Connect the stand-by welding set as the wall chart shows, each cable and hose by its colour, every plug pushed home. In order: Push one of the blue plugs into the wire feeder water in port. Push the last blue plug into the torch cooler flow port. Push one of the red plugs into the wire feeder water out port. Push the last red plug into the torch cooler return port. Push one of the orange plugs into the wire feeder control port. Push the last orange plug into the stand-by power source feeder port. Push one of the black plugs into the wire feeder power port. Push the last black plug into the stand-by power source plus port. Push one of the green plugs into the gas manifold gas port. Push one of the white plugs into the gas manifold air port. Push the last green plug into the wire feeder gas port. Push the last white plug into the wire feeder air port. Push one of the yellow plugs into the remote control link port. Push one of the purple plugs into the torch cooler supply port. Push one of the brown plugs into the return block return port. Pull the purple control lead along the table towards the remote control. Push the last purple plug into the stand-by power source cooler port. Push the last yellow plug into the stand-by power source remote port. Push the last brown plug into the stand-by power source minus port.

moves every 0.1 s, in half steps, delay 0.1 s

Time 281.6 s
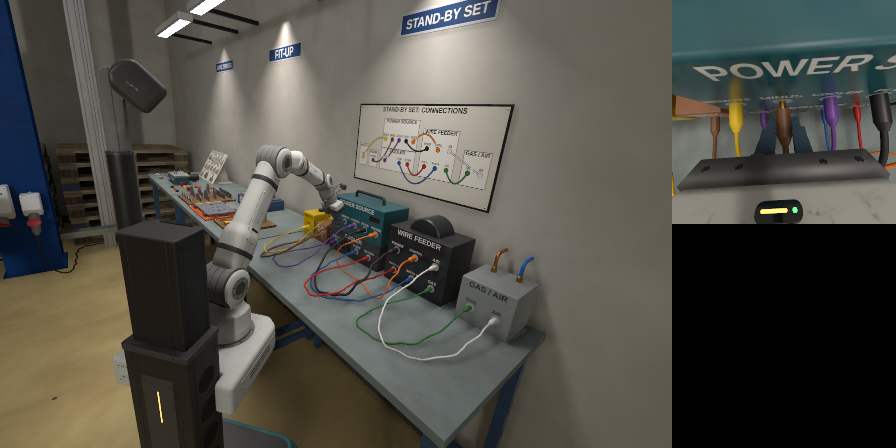C518 R512616594538588531563500423020e452536497

R511502509
R511502509
R514502512
R516502513
R517502514
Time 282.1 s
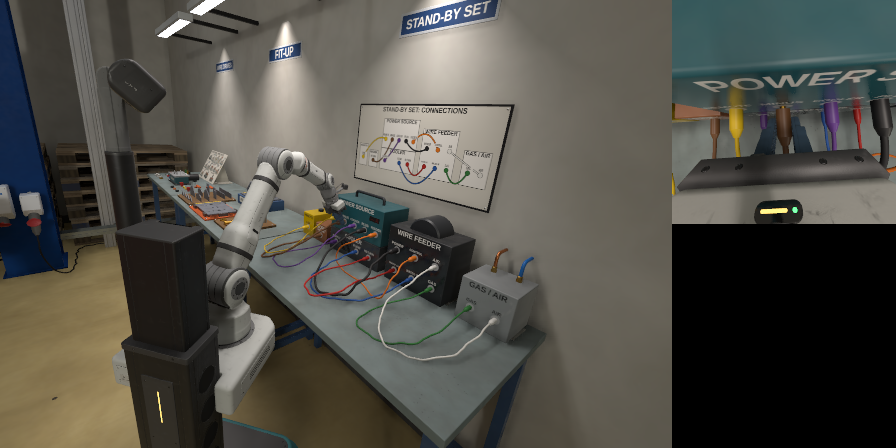C518 R513616596537588530563500423020e453538498

R516502513
R519504515
R522504517
R505504503501500498500
hold
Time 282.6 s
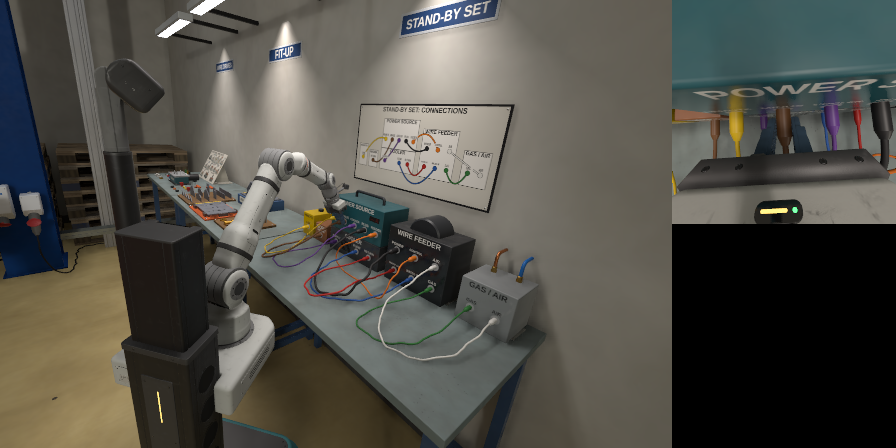C518 R514616596537588529563500422020e453538499

hold
hold
hold
hold
R502500501500500500500
hold
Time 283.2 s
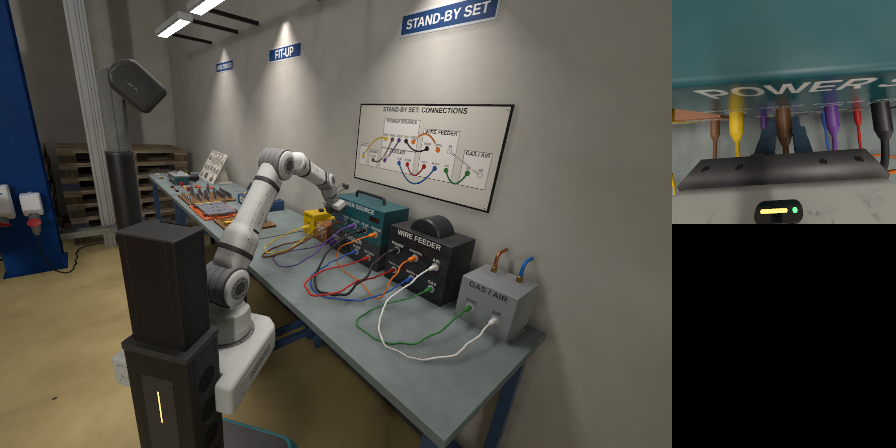C518 R514616596537588529563500422020e453538499

hold
hold
R500500500
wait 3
R500500500500500500514
hold
hold
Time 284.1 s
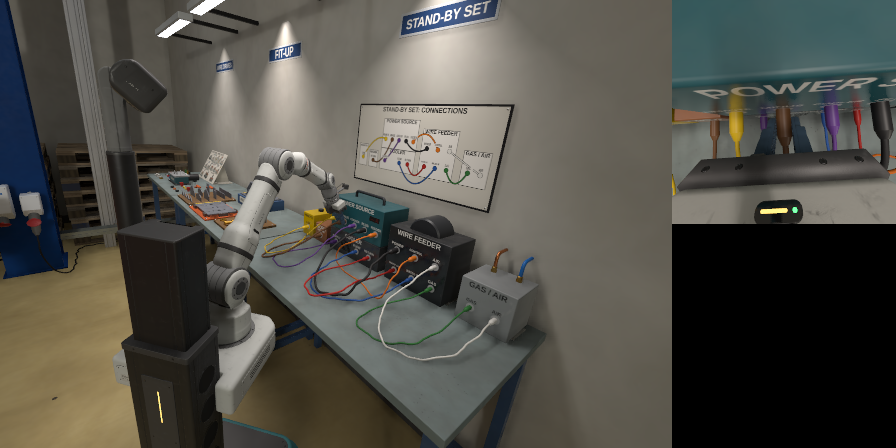C518 R514616596537588529563499422028e453538498

hold
R500498500
R497488498503500499500
R493476493503498499540
R482456483501498498540
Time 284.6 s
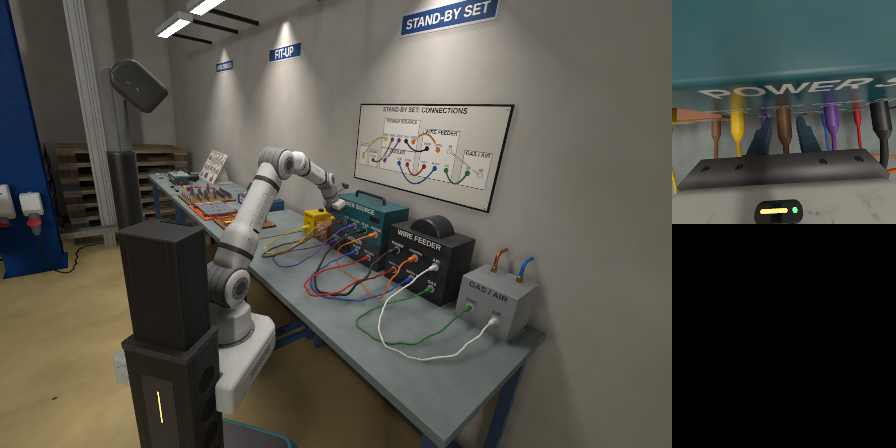C518 R513613595537588531563500423043e452536497

R470444476500500500537
R458434465
R449430457
R443432455
R441438454
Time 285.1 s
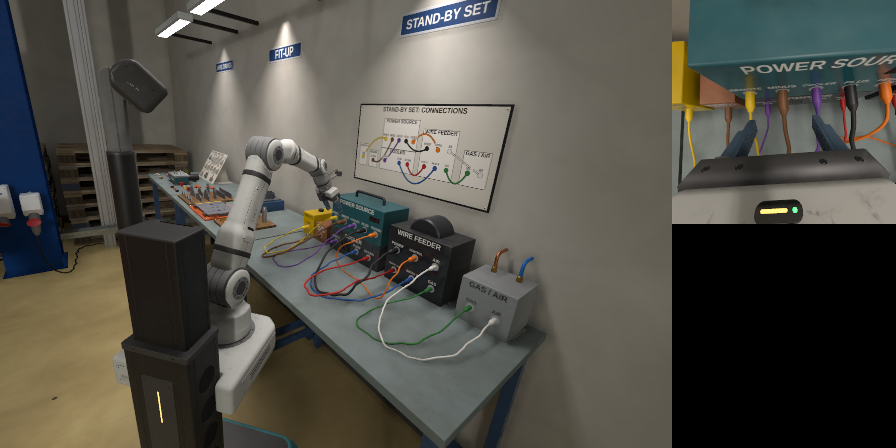C518 R501596586537587531563500423080e444527484

R441440452
R439442451
R441446452
R446454458498500499500
R461466468
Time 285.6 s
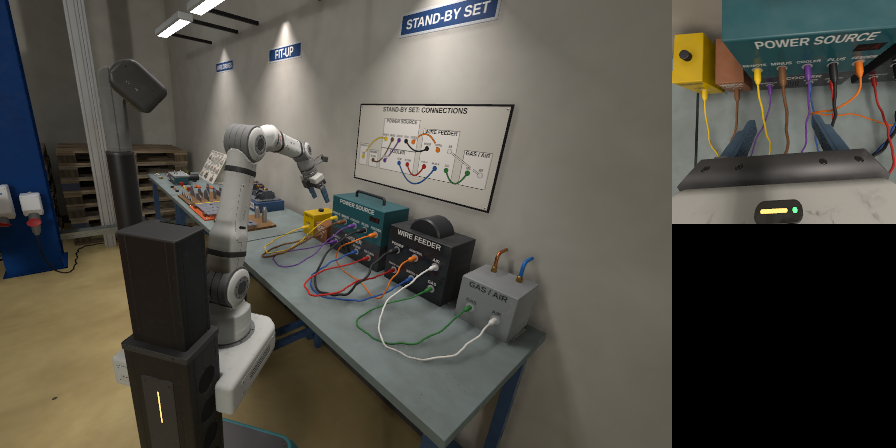C518 R485581573538587531563500423080e434520467

R475478479
R488490492
hold
R500500500
hold
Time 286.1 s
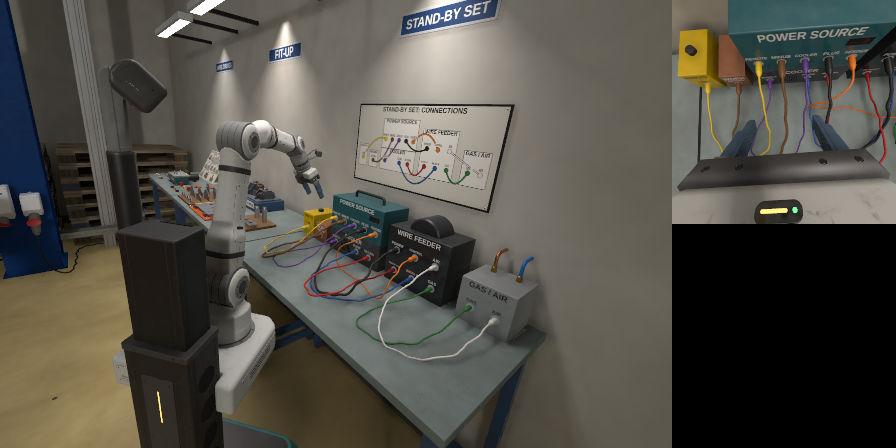C518 R482579571538587530563500423080e433519464

hold
hold
hold
hold
hold
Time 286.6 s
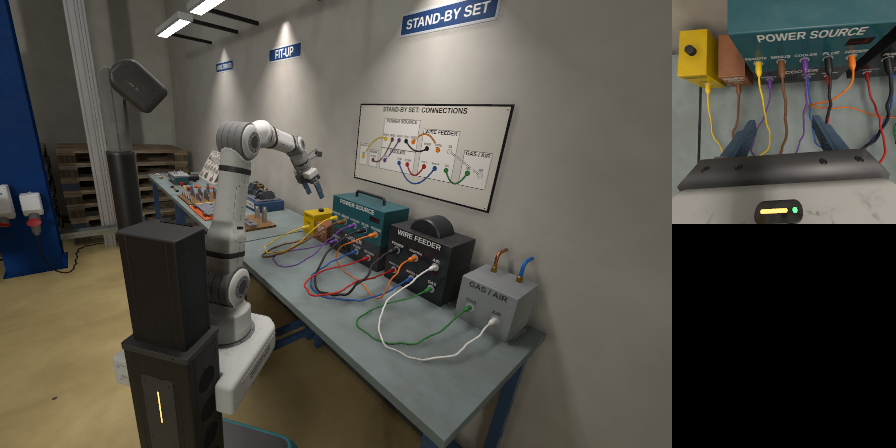C518 R482579570538587530563500423080e433519464

hold
hold
hold
hold
hold
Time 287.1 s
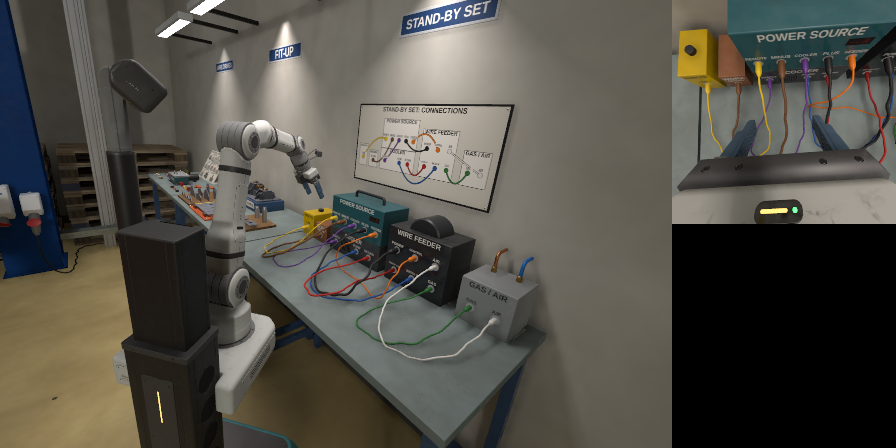C518 R482579570538587530563500423080e433519464

done
